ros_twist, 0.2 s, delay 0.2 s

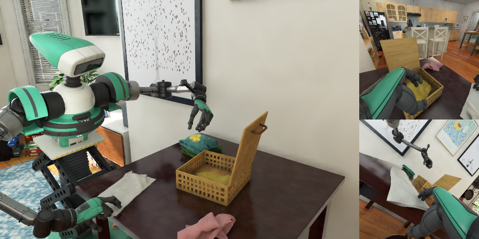R 518 -163 724, 10 61 -79, 10 78 62, 82, tips 15 -1 124, 23 96 126, 6 96 126, -10 40 66, -21 39 60. L 564 269 941, 0 -63 -78, -97 18 -14, 40, tips 15 -19 124, 24 -74 125, 6 -74 125, -10 -40 66, -21 -39 60. Camera 1264 -603 1352, -63 71 -32, 75 66 -3

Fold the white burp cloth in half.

right_twist: {linear: {x: 0.000, y: -0.040, z: 0.001}, angular: {x: 0.00, y: 0.00, z: 0.00}}
right_gripper: {position: 0.078}
right_thumb: {thumb_x: 0.000, thumb_y: 0.000, thumb_z: 0.000}
right_index: {index_x: 0.000, index_y: 0.000, index_z: 0.000}
right_middle: {middle_x: 0.000, middle_y: -0.005, middle_z: -0.001}
right_ring: {ring_x: 0.000, ring_y: 0.000, ring_z: 0.000}
right_little: {little_x: 0.000, little_y: 0.000, little_z: 0.000}
left_twist: {linear: {x: 0.000, y: 0.000, z: 0.000}, angular: {x: 0.00, y: 0.00, z: 0.00}}
left_gripper: {position: 0.040}
left_thumb: {thumb_x: 0.000, thumb_y: 0.000, thumb_z: 0.000}
left_index: {index_x: 0.000, index_y: 0.000, index_z: 0.000}
left_middle: {middle_x: 0.000, middle_y: 0.000, middle_z: 0.000}
left_ring: {ring_x: 0.000, ring_y: 0.000, ring_z: 0.000}
left_little: {little_x: 0.000, little_y: 0.000, little_z: 0.000}
